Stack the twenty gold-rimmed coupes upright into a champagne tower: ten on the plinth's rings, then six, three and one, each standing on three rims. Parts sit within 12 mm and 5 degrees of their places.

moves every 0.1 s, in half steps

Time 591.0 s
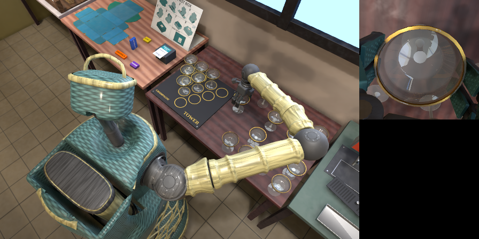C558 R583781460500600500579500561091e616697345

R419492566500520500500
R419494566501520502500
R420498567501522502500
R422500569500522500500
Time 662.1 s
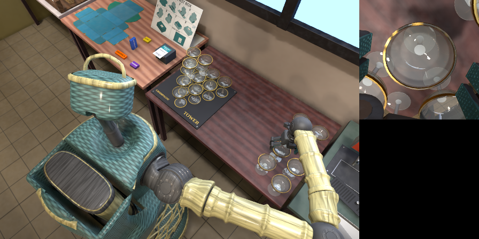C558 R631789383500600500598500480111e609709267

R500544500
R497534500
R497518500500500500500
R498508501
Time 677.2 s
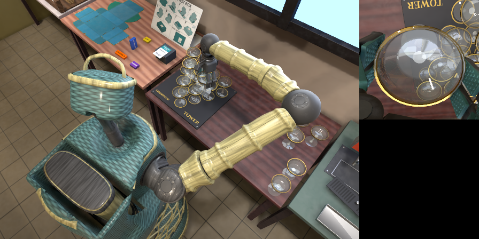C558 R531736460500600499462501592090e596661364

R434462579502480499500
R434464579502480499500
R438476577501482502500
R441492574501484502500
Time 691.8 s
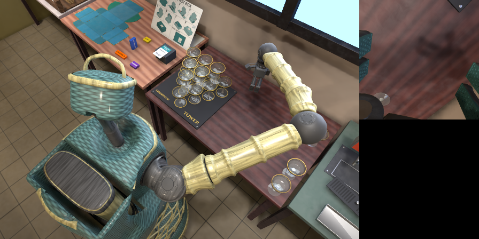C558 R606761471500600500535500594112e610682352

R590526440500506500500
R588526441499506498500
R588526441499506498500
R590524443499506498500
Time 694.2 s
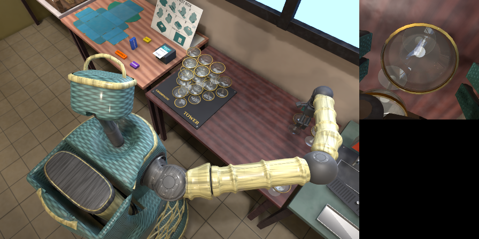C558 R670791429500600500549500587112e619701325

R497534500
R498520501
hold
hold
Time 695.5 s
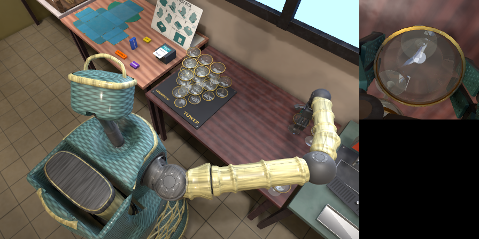C558 R670796429499600500549500587090e619704325

R495442504
R488418507
R475406514499502498500
R461404524499504498500
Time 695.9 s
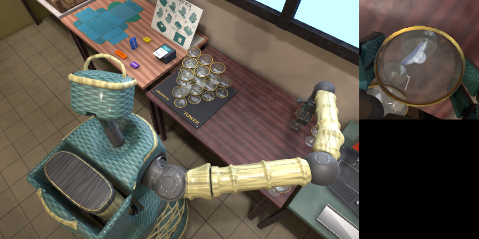C558 R668783430500600500549500587090e618698323

R448410537500504500500
R435418544
R428430547498504501500
R421438552
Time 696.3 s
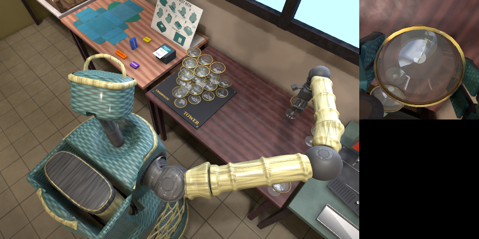C558 R655764439500600500552500585090e616689326

R416446555500504500500
R413452558500504500500
R413460558501504502500
R412462559501504502500
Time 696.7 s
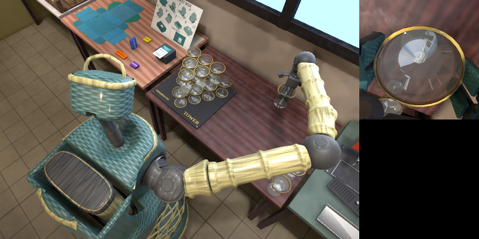C558 R637754451501600500555500584090e614683333

R410466557498504501500
R410466557498504501500
R410466560500504500500
R412464559500504500500e483480550
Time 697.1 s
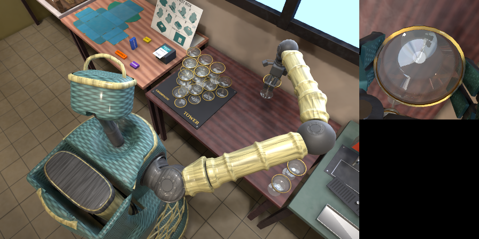C558 R618747463500600500557500582090e610676343

R413466558500504500500e481482552
R412468559501504502500e476476555
R412468559501504502500
R410464557500504500500
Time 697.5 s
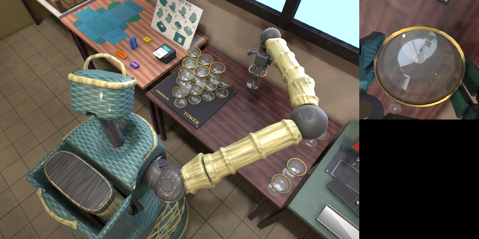C558 R599740475500600500560500580090e605671355

R410464557500504500500
R412466559500504500500
R413468558500504500500
R413468558501504502500
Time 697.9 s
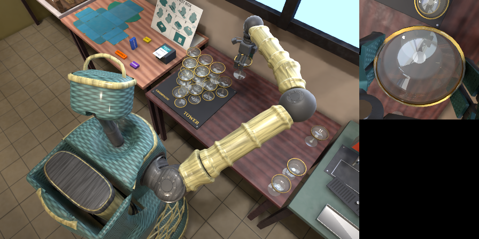C558 R583734486500600499562500578090e597665369

R410466557501504502500
R410466557500504500500
R412468559500504500500
R412468559502504499500
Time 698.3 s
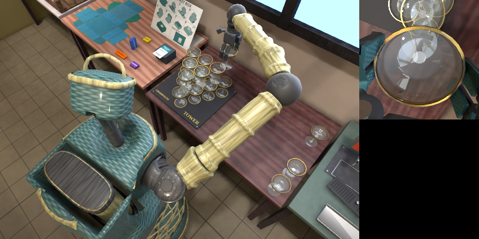C558 R561726500500600499565501576090e586661382

R410468557502504499500
R410470557500504500500
R410476560501504502500
R410484560501504502500
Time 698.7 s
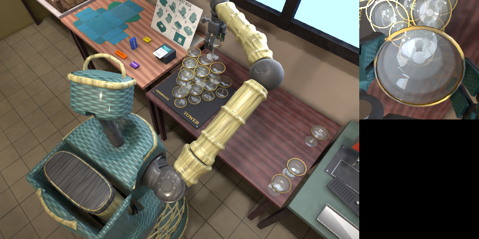C558 R544720511500600499567501574090e574658396

R412496559500504500500
R415510554502504499500
R431528544
R453540530500502500500
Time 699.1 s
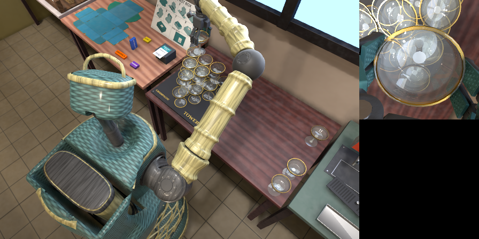C558 R526721523500600500569500572090e561660409

R476540515
R490534507501502502500
R498518501
R500504497
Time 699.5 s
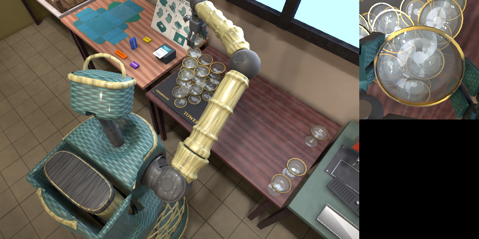C558 R521729526500600500570500571090e560663412

hold
hold
R501506502502500499500
R501514502
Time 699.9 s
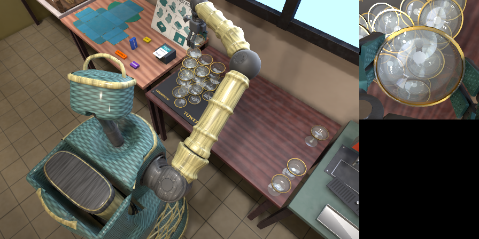C558 R521730526500600500570500571090e560663412

R502522499
R502526499
R500524500
R499520498
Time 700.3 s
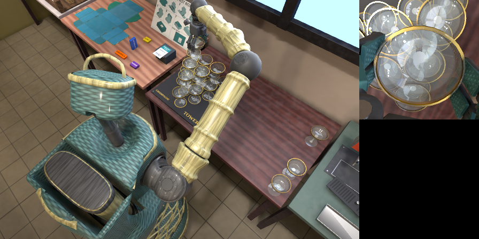C558 R522735526500600501570499571090e561665412

R499512498
R500506500502500499522
hold
R500502500500500500500
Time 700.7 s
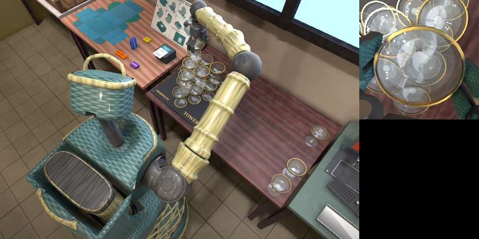C558 R522737526501600501570499571094e562666412

hold
hold
hold
R497484500
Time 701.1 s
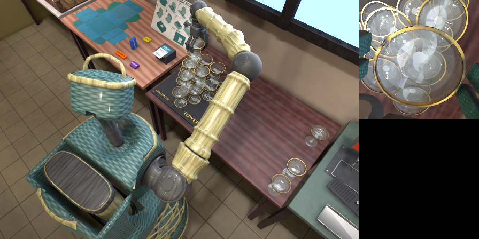C558 R522737526500600501570499571112e562666412

R499468498
R506450495
R518442487
R538448471
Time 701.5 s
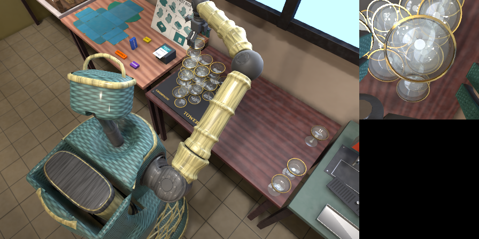C558 R524726524500600501570499571112e562662410

R558464457500502500500
R576486445500504500500e551484442
R587502440498504501500e558490434
R588514437498504501500
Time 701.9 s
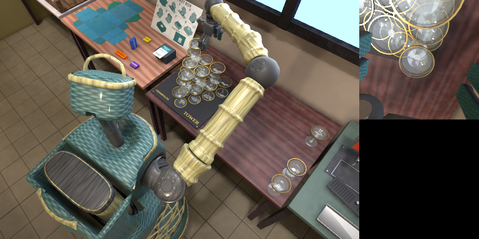C558 R539724514500600501572499570112e572659398

R586522438500504500500
R586530438499504498500
R586532438497504500500
R586532438498504501500
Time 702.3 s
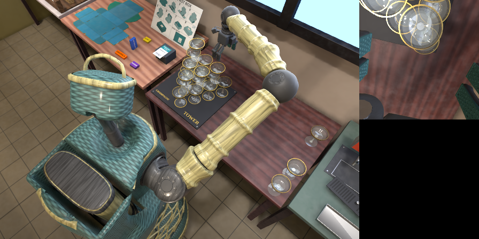C558 R557730501500600501573499568112e585661383

R586534438500504500500
R586534438500504500500
R584534439499504498500
R584534439497504500500
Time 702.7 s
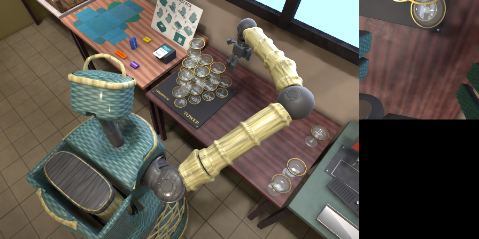C558 R576737487500600501575499566112e596665369

R584534439500504500500
R586534438500504500500
R586534438500504500500
R586534441499504498500
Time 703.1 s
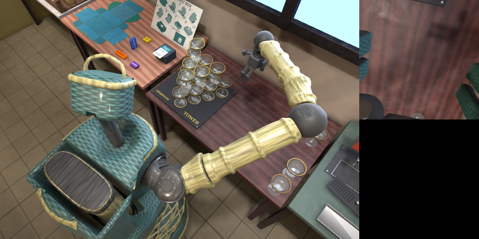C558 R597745473500600501578499563112e604670355

R584534439499504498500
R584534439499504498500
R584534439498504501500
R586536438498504501500
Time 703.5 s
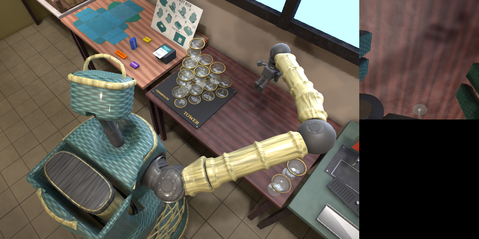C558 R616753460500600500579500561112e610676342

R586534438500504500500
R584532439500504497500
R583534438499504498500
R584534439499504498500
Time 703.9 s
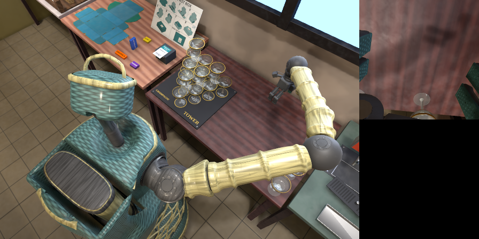C558 R634761446500600500581500559112e614682331

R584534439500506500500
R584534439
R584534439499504498500
R583532440499504498500
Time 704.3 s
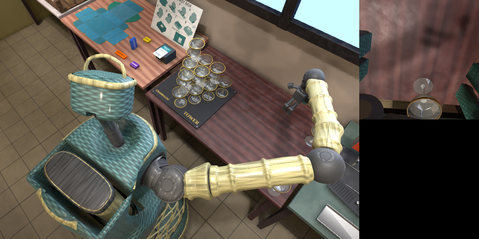C558 R653768434500600500583500556112e616688322

R584532439499504498500
R586534438500504497500
R584536439502504499500
R582536439500504500500
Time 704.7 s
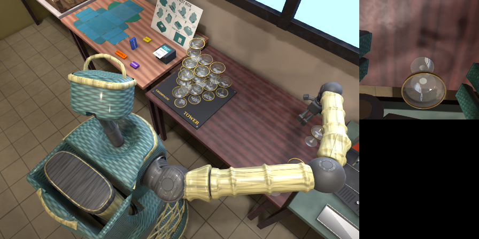C558 R671776420499600500584500554112e618693316

R580536440499504498500
R575536446499504498500
R565534454499504498500
R546526468
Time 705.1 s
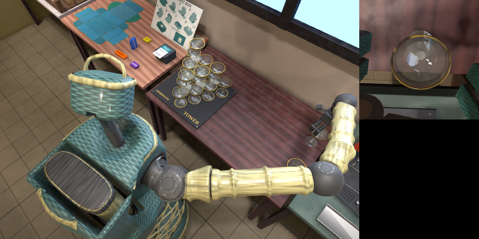C558 R685783410499600500586501552112e619699314

R527520480
R510510493
hold
hold
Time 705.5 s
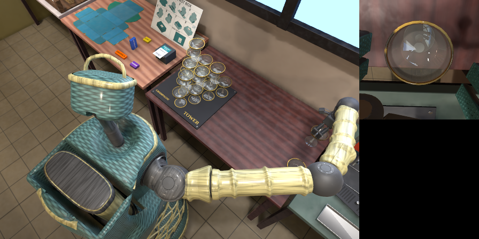C558 R689786408500600500586500551112e619700314

hold
hold
hold
R497512500
R497526500
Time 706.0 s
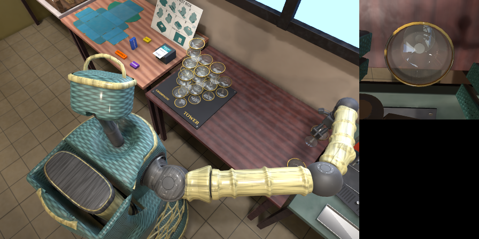C558 R689788408500600500586500551112e619701314

R499538498
R500542500
R498534501
R498520501
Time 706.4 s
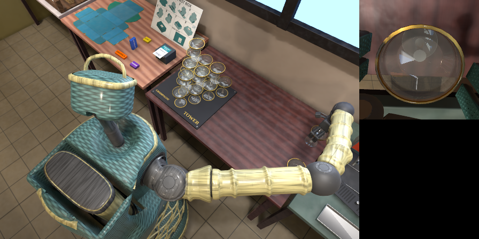C558 R689796408500600499586501551112e619704316

R498506501
hold
hold
R497498500502502499460
